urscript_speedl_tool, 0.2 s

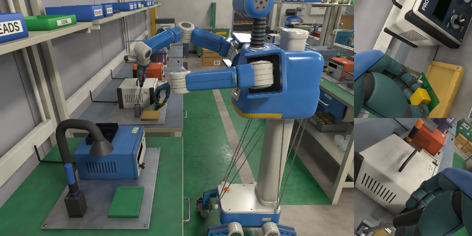R -217 427 1376, -14 99 0, 2 0 100, 32, tips 15 24 124, 21 71 125, 4 70 125. L -110 560 1362, -23 96 -16, 88 14 -46, 19, tips 15 -29 124, 22 -63 125, 4 -64 125. Base. Camera 655, -1 44 90, 100 2 0

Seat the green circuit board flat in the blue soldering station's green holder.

speedl(in_tool([0.061, -0.001, -0.020, 0.00, 0.00, 0.00]), a=5) # right
rq_move(171) # right
set_thumb([0.000, 0.000, 0.000]) # right
set_index([0.000, 0.000, 0.000]) # right
set_middle([0.000, 0.000, 0.000]) # right
speedl(in_tool([-0.170, 0.128, -0.070, -0.06, -0.02, -0.14]), a=5) # left
rq_move(243) # left
set_thumb([0.000, 0.000, 0.000]) # left
set_index([0.000, 0.000, 0.000]) # left
set_middle([0.000, 0.000, 0.000]) # left
set_base([0.000, 0.000, 0.00])
